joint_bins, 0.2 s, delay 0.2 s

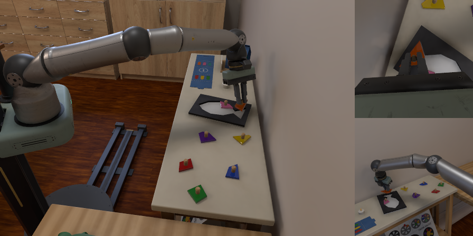R joints -154 -72 -127 45 -72 80 107, 756 -183 70, 6 -35 -93, -100 5 -8, 13. Torso joints 476. Base. Camera 233 -899 621, 28 75 -60, 94 -34 0

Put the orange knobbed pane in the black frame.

128 128 128 128 128 128 128 21 128 128 128 128
